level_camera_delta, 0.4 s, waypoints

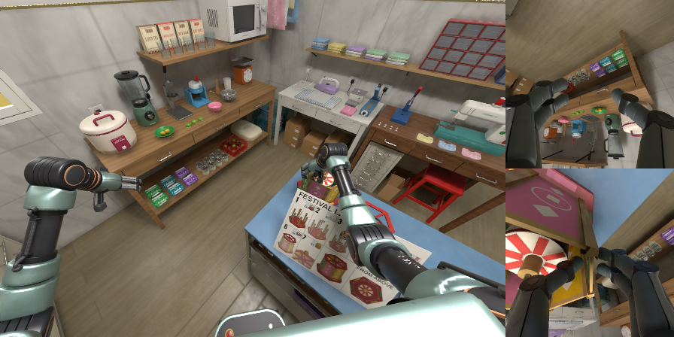R 275 641 560, -8 94 34, -99 -10 4, 16, tips 0 -17 146, 12 16 146, -12 17 146. L -439 488 369, -7 87 49, -99 0 -14, 56, tips 0 37 145, 12 -36 146, -12 -36 146. Base. Camera 803, 0 73 69, 100 0 0

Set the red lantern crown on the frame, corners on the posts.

R502458499501501500531t500484500i500516500m500515500 L500500500500500500501t500500500i500500500m500500500 B500500500
